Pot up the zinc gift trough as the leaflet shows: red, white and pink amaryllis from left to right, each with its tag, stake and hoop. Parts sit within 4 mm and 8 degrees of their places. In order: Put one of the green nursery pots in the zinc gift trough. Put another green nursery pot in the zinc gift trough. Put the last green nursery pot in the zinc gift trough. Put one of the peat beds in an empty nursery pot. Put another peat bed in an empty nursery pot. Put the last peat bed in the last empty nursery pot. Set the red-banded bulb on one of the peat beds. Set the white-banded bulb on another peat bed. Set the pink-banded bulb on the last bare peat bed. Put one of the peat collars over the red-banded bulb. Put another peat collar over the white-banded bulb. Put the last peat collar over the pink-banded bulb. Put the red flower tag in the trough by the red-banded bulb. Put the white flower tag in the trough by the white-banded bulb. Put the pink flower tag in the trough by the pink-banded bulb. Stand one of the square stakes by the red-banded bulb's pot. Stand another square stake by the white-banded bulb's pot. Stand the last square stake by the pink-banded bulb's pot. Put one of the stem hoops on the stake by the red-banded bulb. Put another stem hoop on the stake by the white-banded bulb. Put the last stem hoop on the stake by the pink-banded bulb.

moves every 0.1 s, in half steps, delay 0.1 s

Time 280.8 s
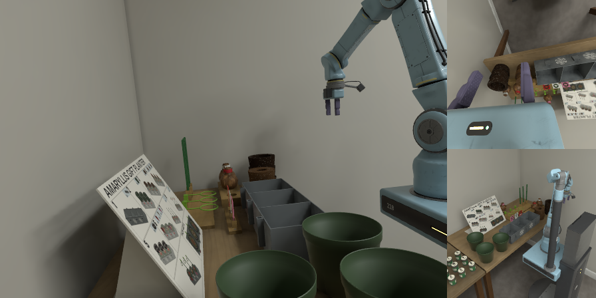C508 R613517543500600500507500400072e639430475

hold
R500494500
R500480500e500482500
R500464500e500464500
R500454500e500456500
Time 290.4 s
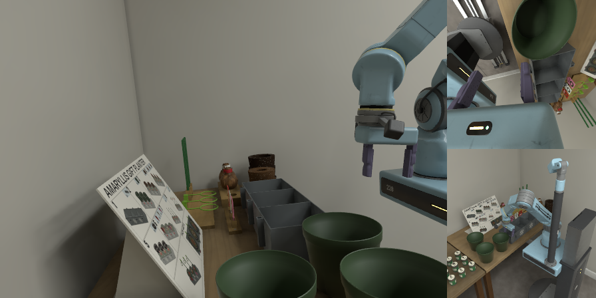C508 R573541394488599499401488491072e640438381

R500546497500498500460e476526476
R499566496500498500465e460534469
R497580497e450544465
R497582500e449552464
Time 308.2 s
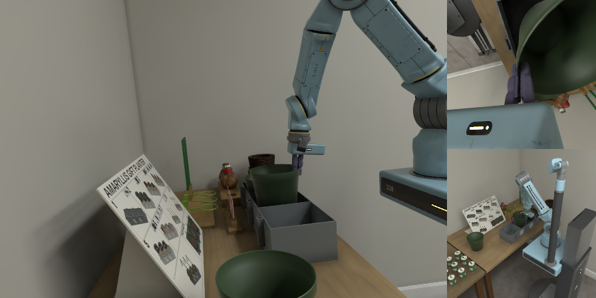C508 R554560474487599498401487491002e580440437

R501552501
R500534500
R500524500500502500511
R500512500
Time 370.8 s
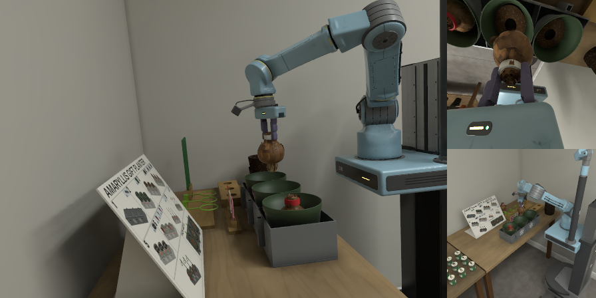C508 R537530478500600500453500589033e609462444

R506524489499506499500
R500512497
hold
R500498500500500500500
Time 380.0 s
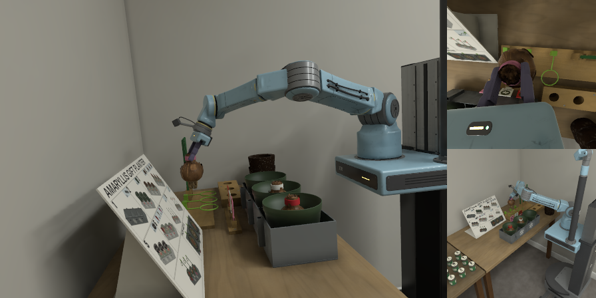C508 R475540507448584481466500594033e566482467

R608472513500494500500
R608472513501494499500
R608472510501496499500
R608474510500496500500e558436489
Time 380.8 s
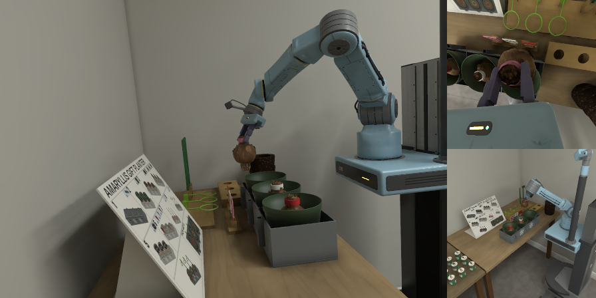C508 R521530512450583477459500591033e591454462

R558518506
R533520504
R513516501
hold
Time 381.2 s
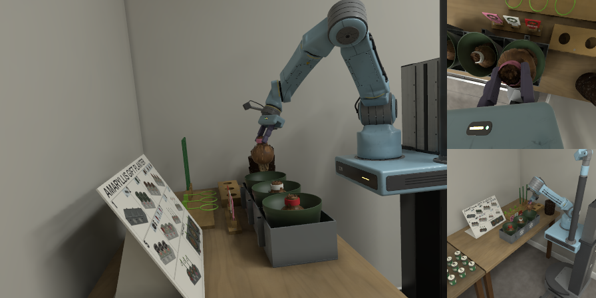C508 R532534513450583476458500591033e592453462

hold
R500498500500498500500
hold
hold
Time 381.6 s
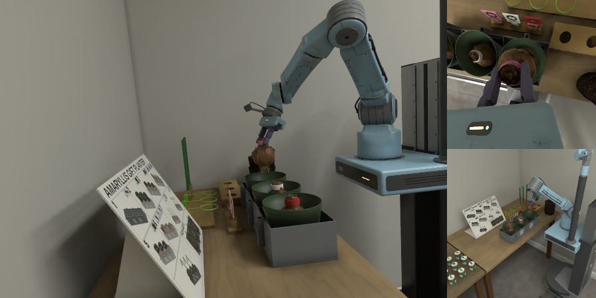C508 R532534513450583476457500590033e592452463

R501508501
R501518501
R500536503501500499500
R500552503e466544489
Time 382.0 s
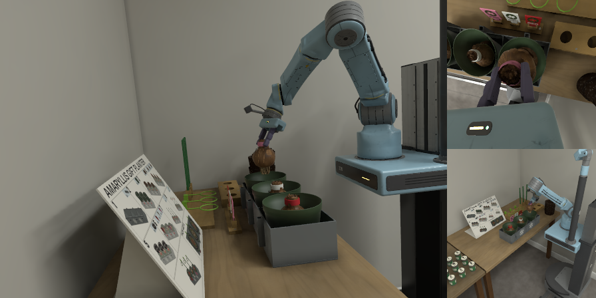C508 R532537513450584476457500590033e589455462

R500568500
R500576500
R501570501
R501558501
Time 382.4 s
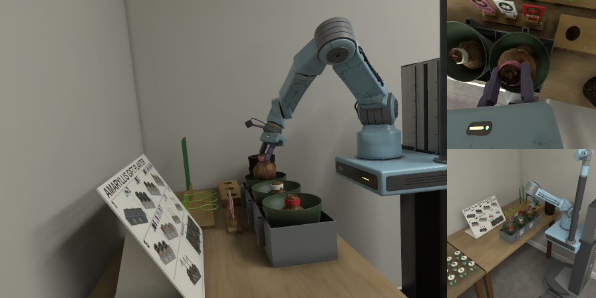C508 R532553513451584477457500590033e580468460

R503544500
R500538500
R500528500
R501522499499500499514
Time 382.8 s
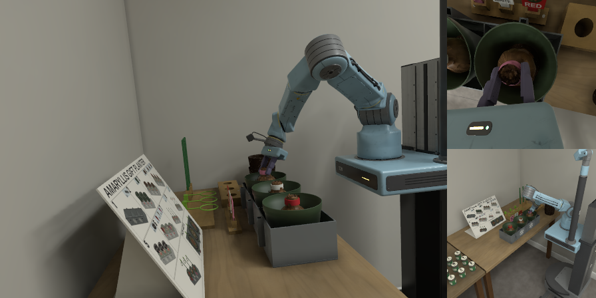C508 R532563513451584477457500590033e576476460

R501510501
R500502500500500500500
hold
hold
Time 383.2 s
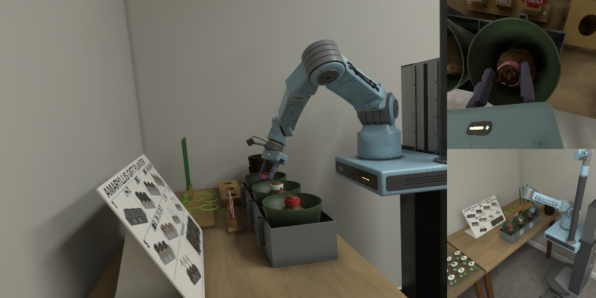C508 R532565513451584476457500590047e575477460

hold
R497492506
R497482511
R499464516501500499500e506472511
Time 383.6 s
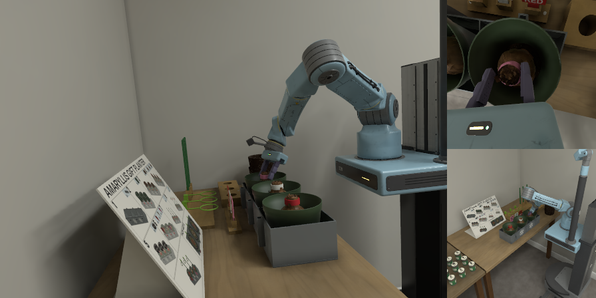C508 R532563514451584476457500590047e575475461

R500452523503500494508e510460515
R503454548504500490500
R505464581507500484500
R507474599510500481500
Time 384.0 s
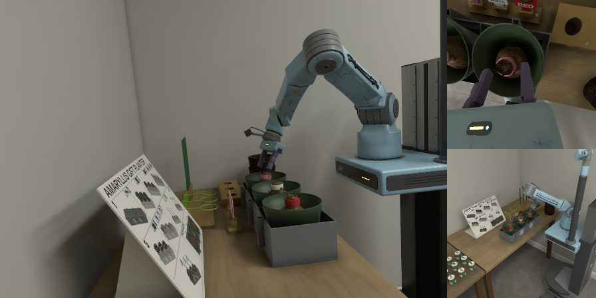C508 R533554522456587479457500590055e574466469

R510480605510500481500
R508484606508500480500e457492573
R508486609508502480500e458502571
R510488607510502481500e461504571
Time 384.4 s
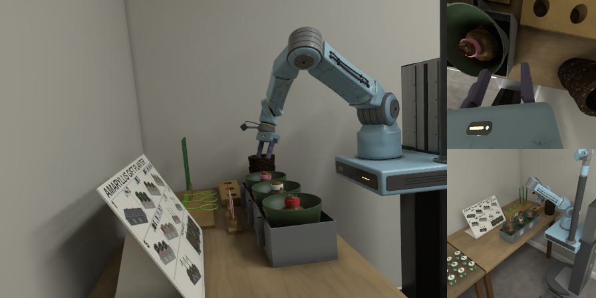C508 R534550543467593484457500590055e567463481

R511486609511500480500e464506574
R510488607510500479500e466510573
R508490609508500480500e466516575
R510492607510500481500
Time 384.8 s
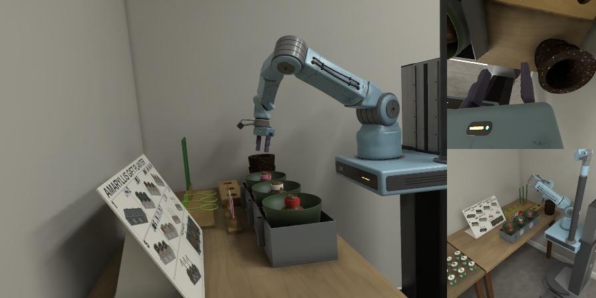C508 R537547569484598491457501590055e557465502

R508494606510500481500
R508500592508500483500
R507508573507500487500
R505512547506500491500
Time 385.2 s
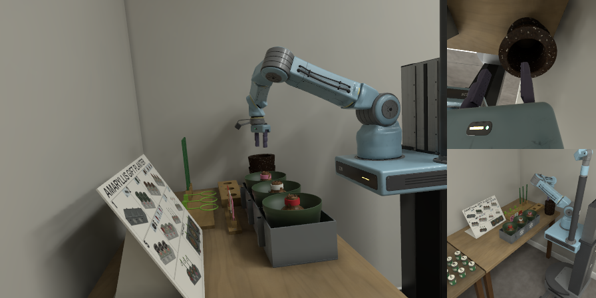C508 R539546591497600498457501590055e552470517

R503514525504500496500
R502508510
hold
hold
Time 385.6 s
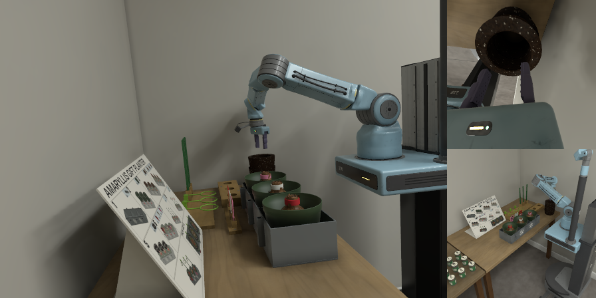C508 R539549596500600500457500590055e551473519

R500500500
hold
R499508501
R499520501
R497536503e486532503
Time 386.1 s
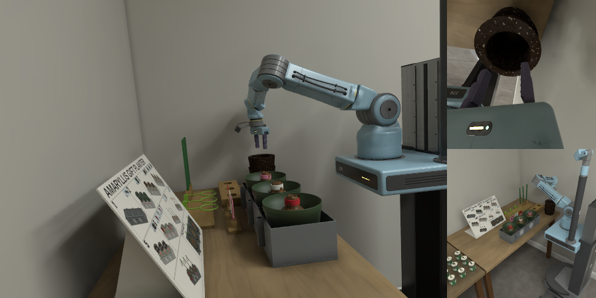C508 R539550596500600500457500590055e550474520

R496546504499500499500
R496540504
R499526504500500500512
R500512500
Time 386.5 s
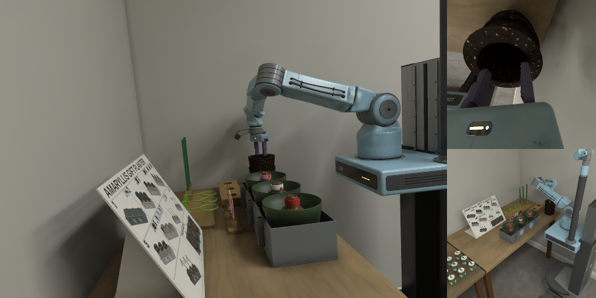C508 R539558597500600499457501590055e547480521

hold
R500500500
R500498500
R500490500
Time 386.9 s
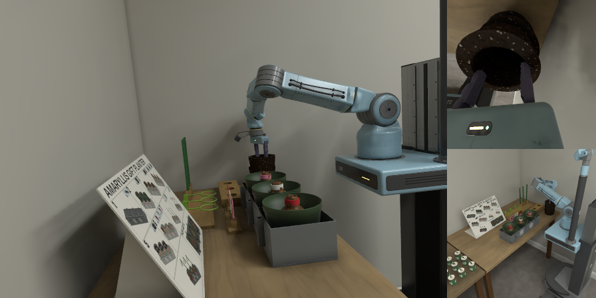C508 R539559597500600499457501590065e547481521

R500476500
R500456500
R500446500
R500454500
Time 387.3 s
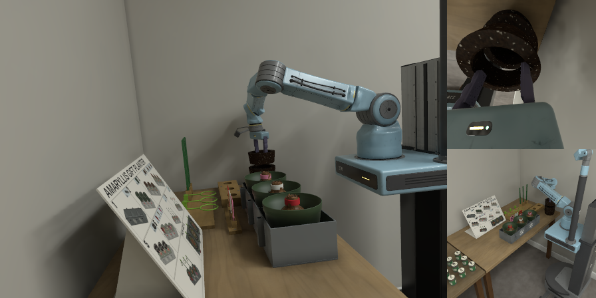C508 R539551597500600500457500590065e550475521

R500470500
R500484500
hold
hold
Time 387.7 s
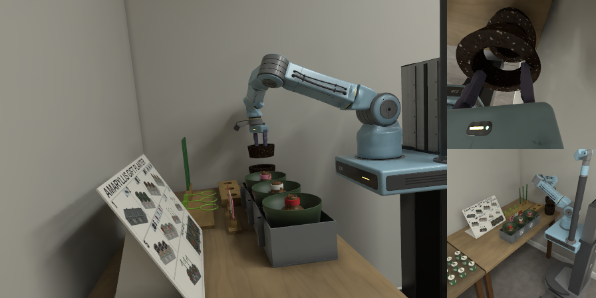C508 R539547597500600500457500590065e551472520

hold
R498494493
R498488482
R500486460
R502486441e512492442
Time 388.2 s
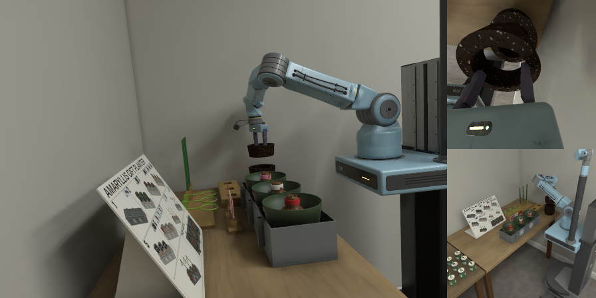C508 R538545594500600500457500590065e552470516

R500488419
R500492402
R500494397
R502496395
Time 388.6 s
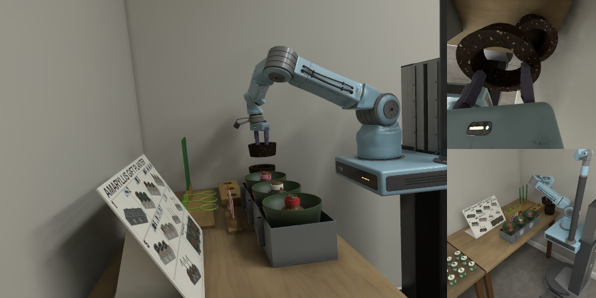C508 R538543576500600500457500590065e557468498

R500498394
R500498394e541506406
R500498397
R500500397
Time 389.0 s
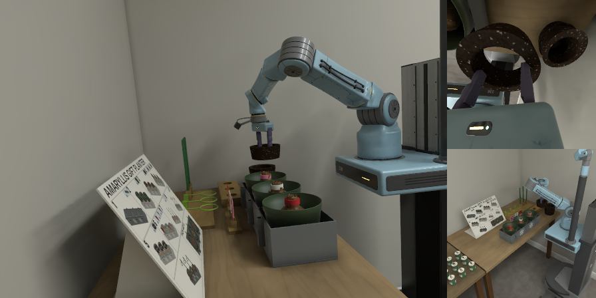C508 R538543553500600500457500590065e566468477

R502500395
R500498394
R500498397
R502500395e561518429
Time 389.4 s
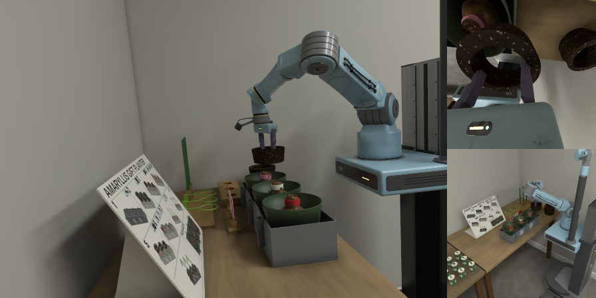C508 R538542530500600500457500590065e579470460

R500500394e563522433
R500498397e563520441
R502498398
R500498394
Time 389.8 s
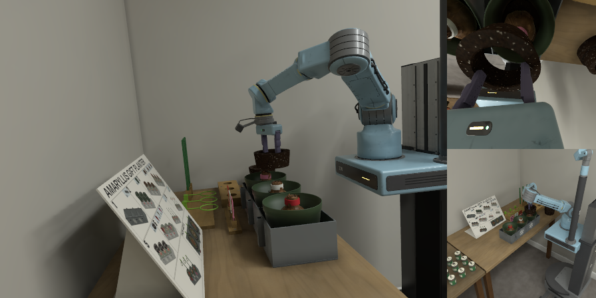C508 R539542507500600500457500590065e593475446

R500500394
R500500397
R500498397
R500498397
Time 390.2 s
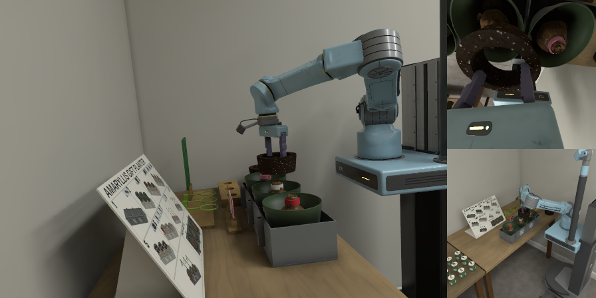C508 R539542483500600500457500590065e606479437

R502500395e542528474
R500502397e538532475
R499504398500500500500
R500506400
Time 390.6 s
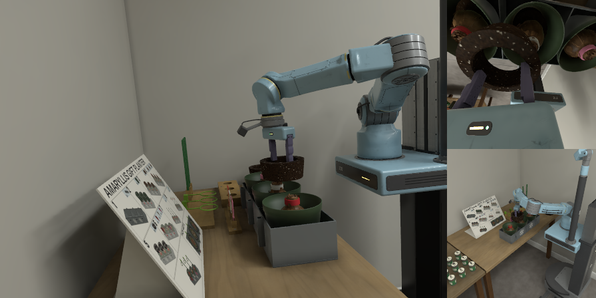C508 R539542461501600500457500591065e615485432

R502512415
R501516434
R499518458
R500516477
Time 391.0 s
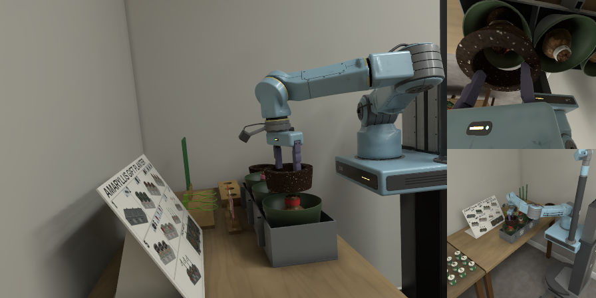C508 R539545443501600500458500591065e618491429

R500508492
hold
R500500500
hold
hold
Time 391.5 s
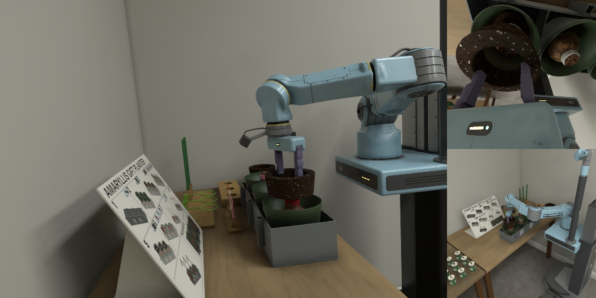C508 R539547441501600500458500591065e619492429

R501506499
R503518497
R504536496
R503552497
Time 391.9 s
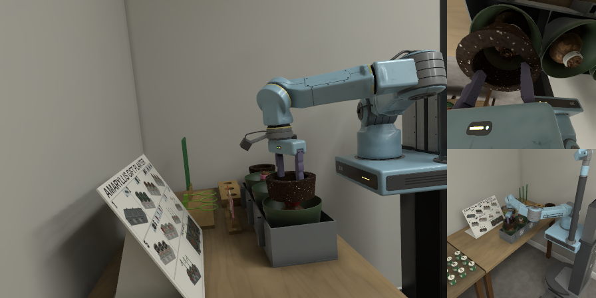C508 R539551441501600500458500591065e619495428

R501562499e500550492
R500564500499500499500e498554493
R500552500
R500540500
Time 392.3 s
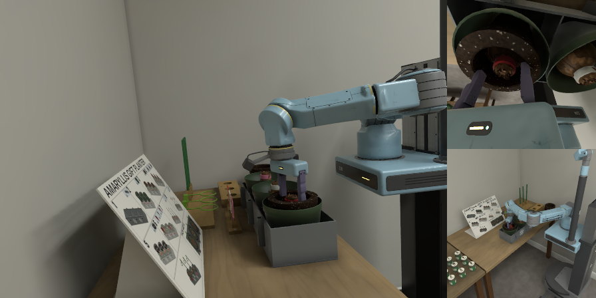C508 R539563441501600500458501591065e619503427

R500530500
R500522500
hold
hold
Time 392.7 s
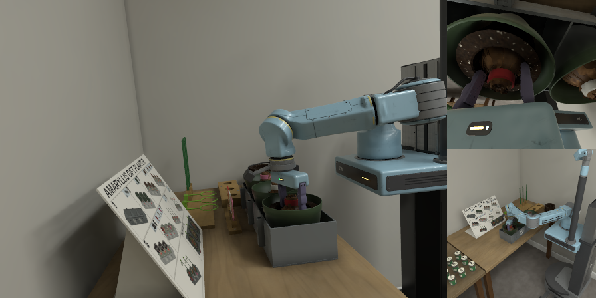C508 R539569441501600500458501591065e618509426

hold
R500500500500500500495
hold
hold
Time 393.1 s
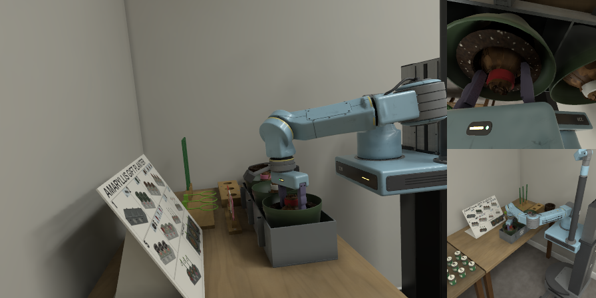C508 R539569441501600500458501591060e618509426

hold
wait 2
R500490500
R500476500
R500458500
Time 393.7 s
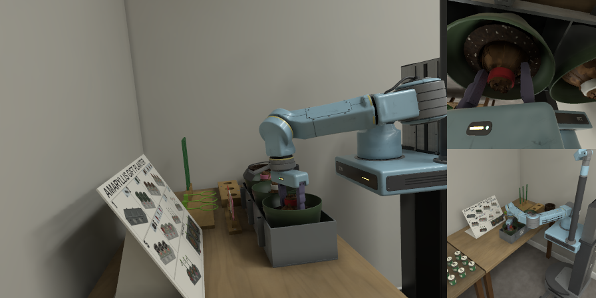C508 R539567441501600499458501591060e618507427

R500446506500500500495
R500446525
R499456550
R498472576e482468510
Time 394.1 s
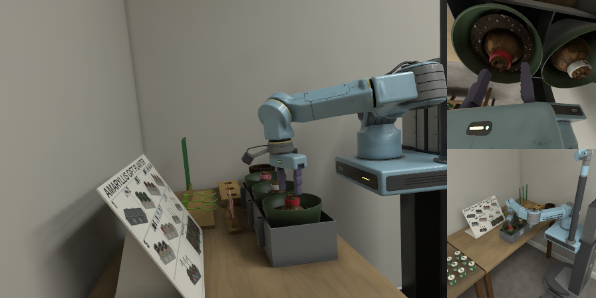C508 R539556446501600499457501590055e618497428

R500484598e473472513
R498492608e465474516
R500496606
R500498606
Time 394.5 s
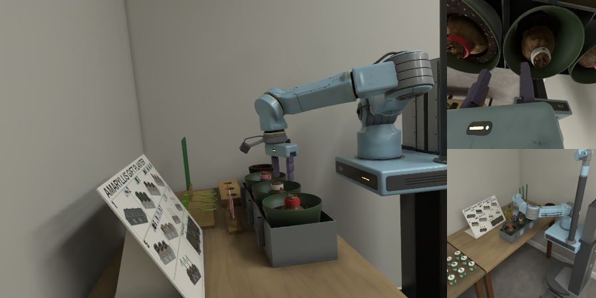C508 R539554468501600499457501590055e610491432

R500500609
R498500608
R500498609e438482535
R498498608e434486539
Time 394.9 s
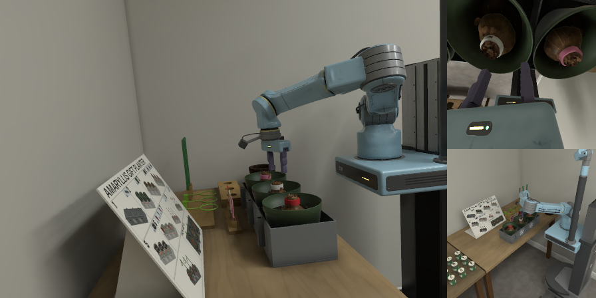C508 R539553492501600499457501590055e598486439

R500500609
R498500608
R500498606
R500500609
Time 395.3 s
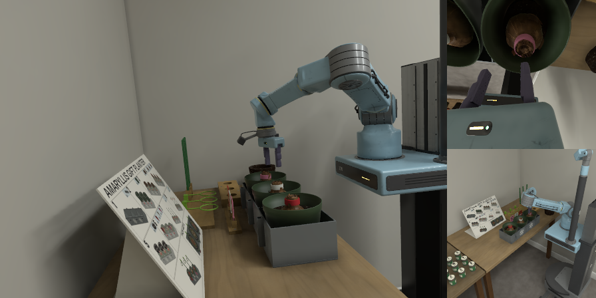C508 R539553516501600499457501590055e582481451

R500500606e432492567
R500498606
R498498608
R498500608
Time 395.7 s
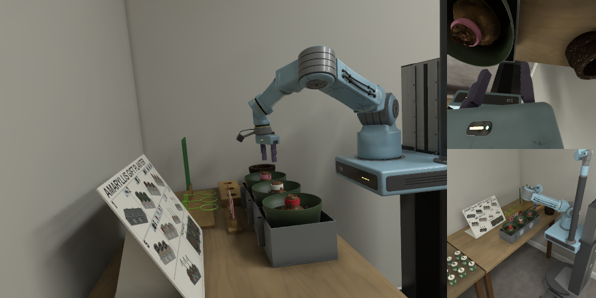C508 R539553539501600499457501590055e568479467

R500500609
R500498606e447500588
R501500605
R500502609
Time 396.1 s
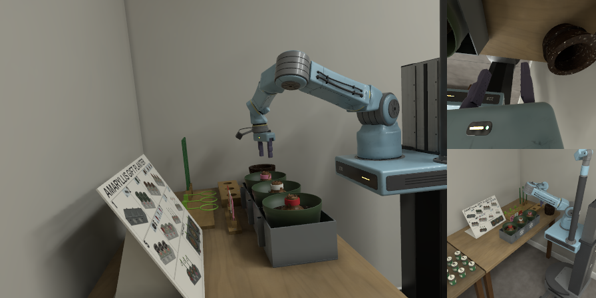C508 R539553563501600499457501590055e556478488

R500504609
R500508606
R498516602501500501500e471522592
R500524583
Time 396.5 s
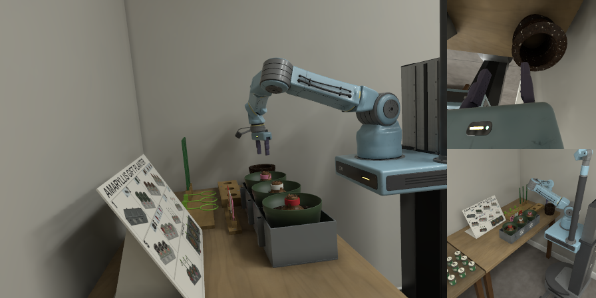C508 R539555586501600499457501590055e549480510

R501530562
R500528540
R500524517
hold
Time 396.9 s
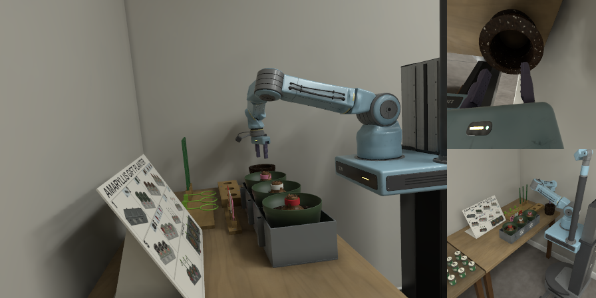C508 R540560596500600499457501590055e547484519

R500504500
hold
hold
R499508501
R497520503
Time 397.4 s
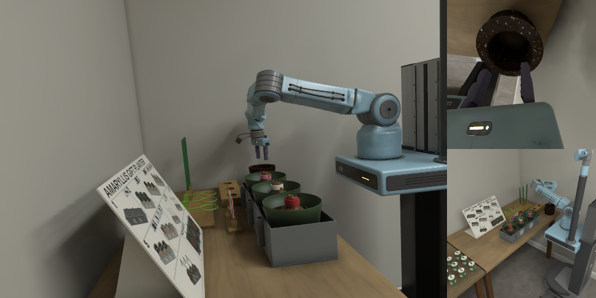C508 R540562596500600500457501590055e546485519

R496536507
R494544509
R496540507
R497526503500500500512
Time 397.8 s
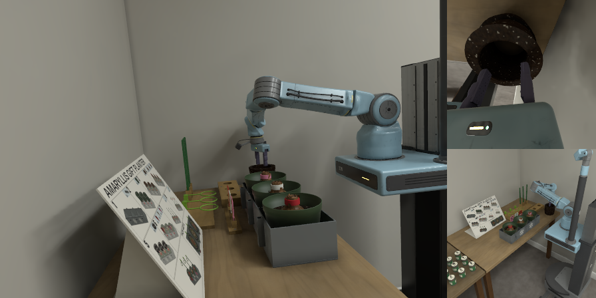C508 R538570598500600499457501591055e544491522

R500512500
hold
R500500500
R500498500
R500490500e500500497
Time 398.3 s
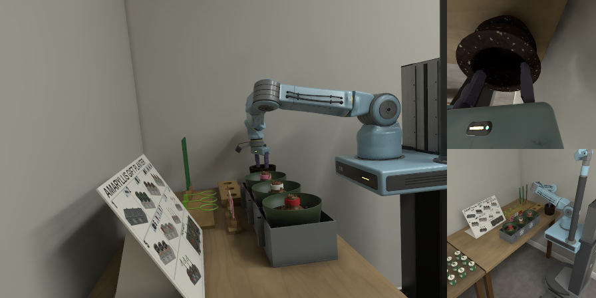C508 R538572598500600499457501591065e544492522

R500476500
R500458500
R500446500
R500454500
